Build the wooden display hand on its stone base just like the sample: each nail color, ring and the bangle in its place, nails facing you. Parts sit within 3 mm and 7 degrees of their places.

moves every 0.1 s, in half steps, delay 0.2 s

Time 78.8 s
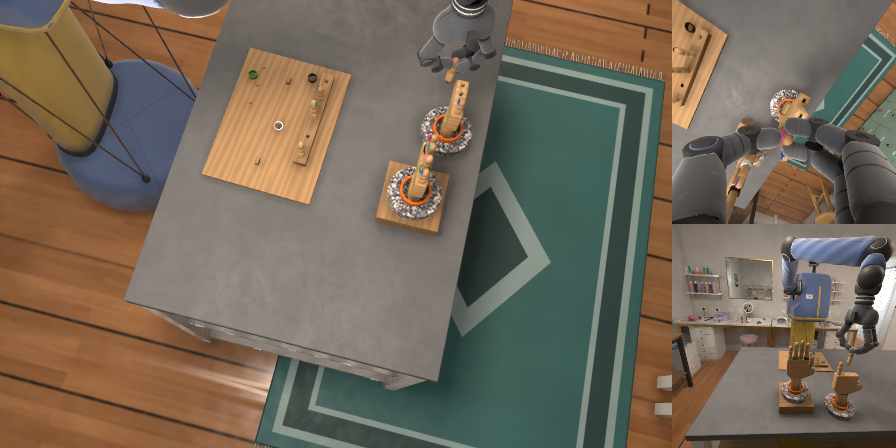C573 R561770413504600496597497524001t500486658i515510660m485509660e453661384

R513508485
R503506494
hold
hold
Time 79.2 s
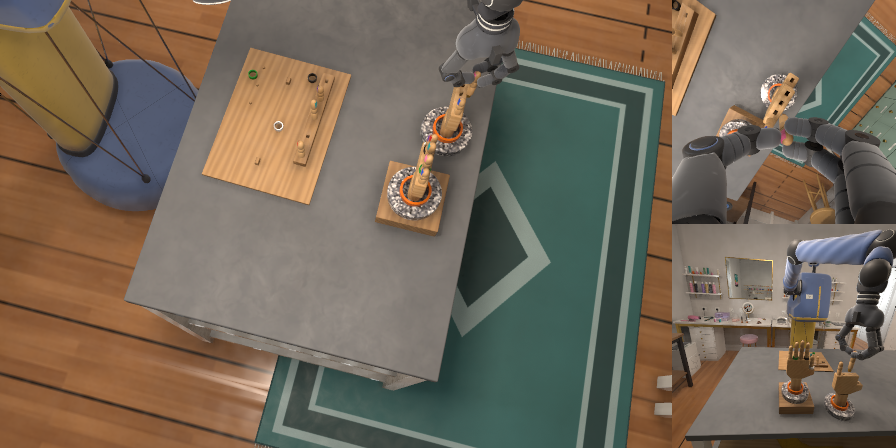C573 R570770406504600495597497525001t500486658i515510660m485509660e457665390

hold
R490498501501502499500
R482500498503506497500
R478504496504512499500
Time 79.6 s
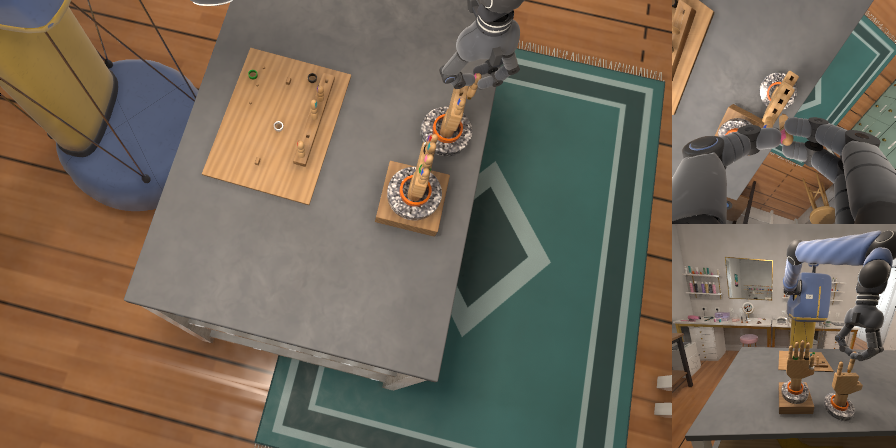C573 R570771406505600495597496525001t500486658i515510660m485509660e457665390

R479508498506514500500
R487510501506510500500
R493508501504506499500
R496504504
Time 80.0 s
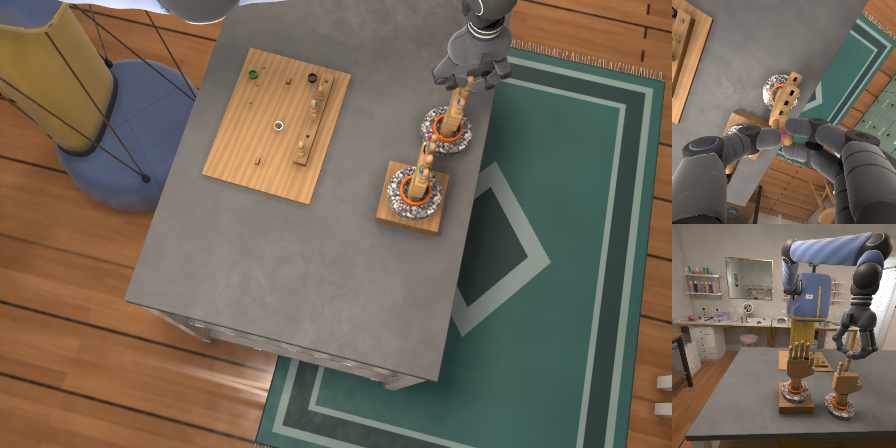C573 R566772405506600497598495517001t500486658i515510660m485509660e454665382

R497500503500502500500
hold
hold
hold
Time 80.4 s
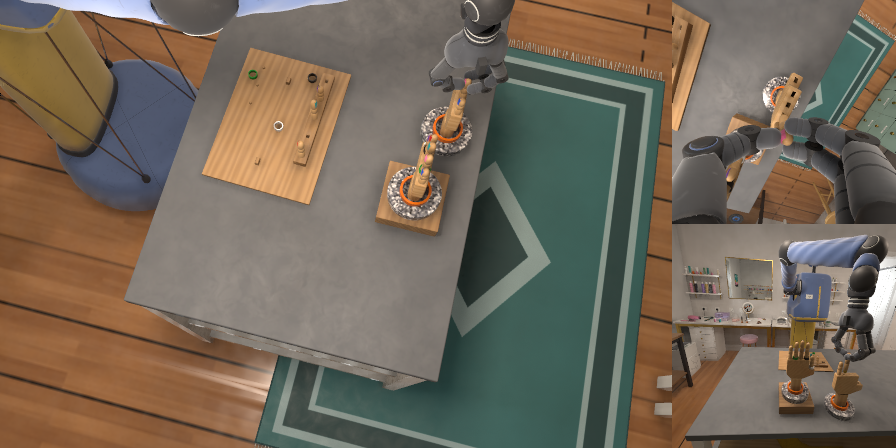C573 R565774405506600499599494514001t500486658i515510660m485509660e453666380

R499500501
R499502501
R497504503
R497502503
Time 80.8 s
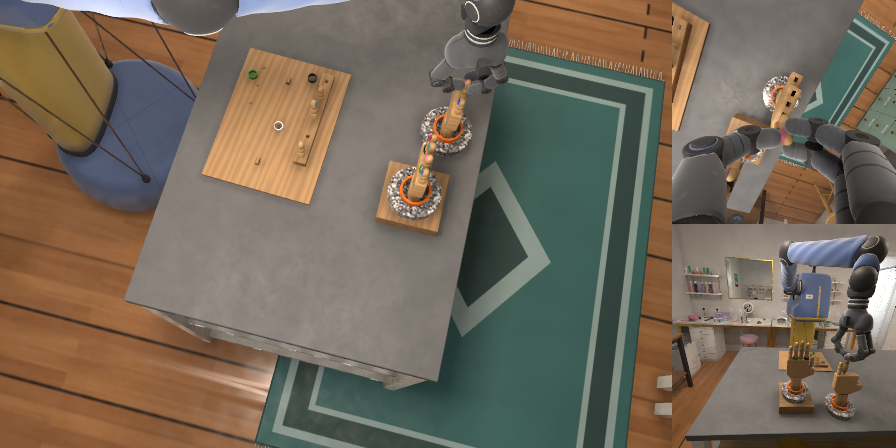C573 R566774404506600499599494514001t500486658i515510660m485509660e453667380

R497502503
R497502503
R497504503
R499506501
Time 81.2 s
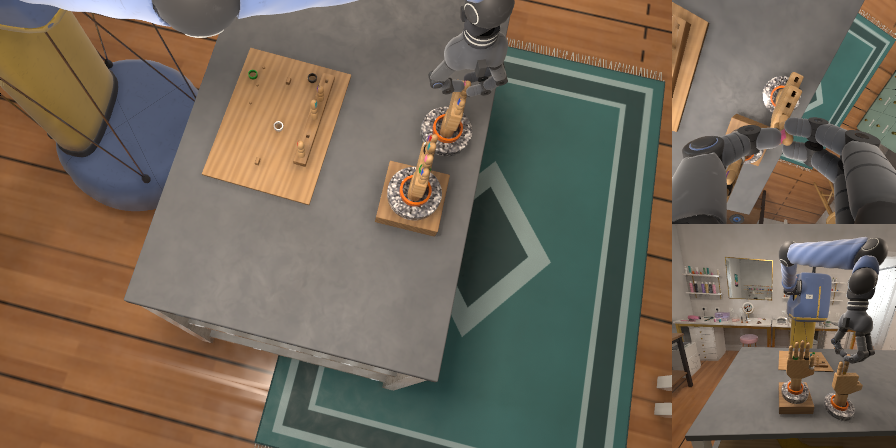C573 R565775405506600499599494514001t500486658i515510660m485509660e454668380

R499506501
R497506503
R497506503
R497506503
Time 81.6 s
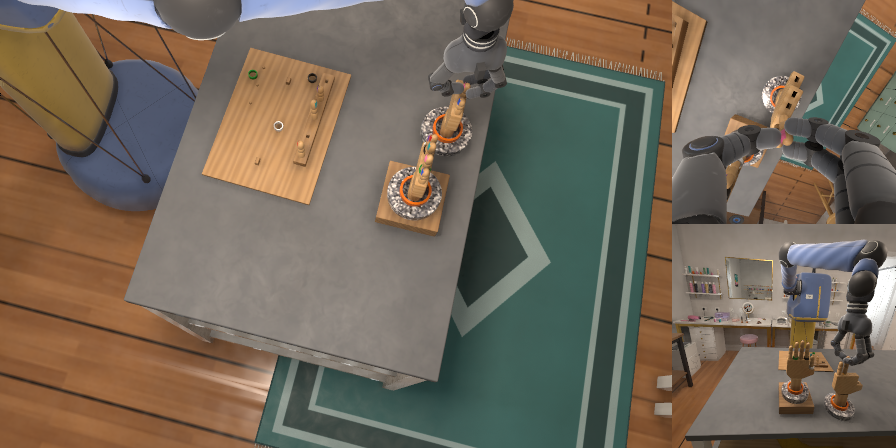C573 R566777404506600499599494514001t500486658i515510660m485509660e454669380

R497502503
hold
hold
Rt500502499i500498499m500499499
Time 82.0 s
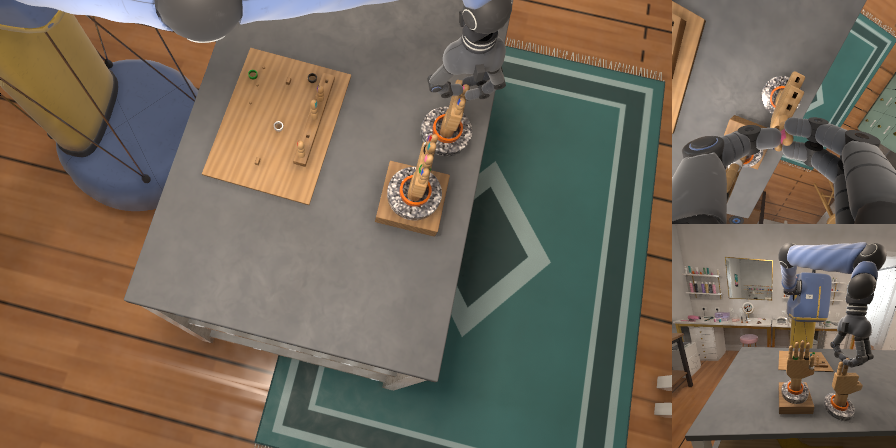C573 R566779405506600499599494514001t500486658i515510660m485509660e454670379

Rt500499500i500502500m500503500
Rt500495500i500507500m500508500
Rt500494501i500508500m500509501
Ri500507500m500507501
Ri500503500
Rm500501500
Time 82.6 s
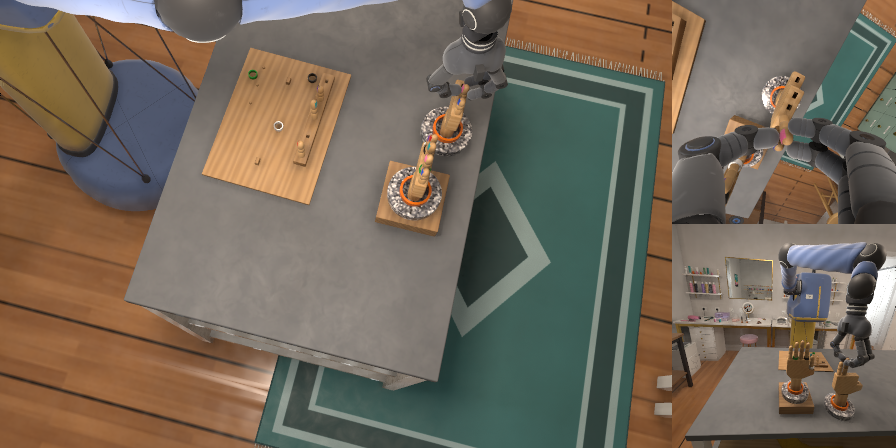C573 R566779404506600499599494514011t500482658i515515660m485516660e454670379

hold
R497488503
R497474503
R491458505t500496500i500505500m500505500e500480511
R481446509500498500500
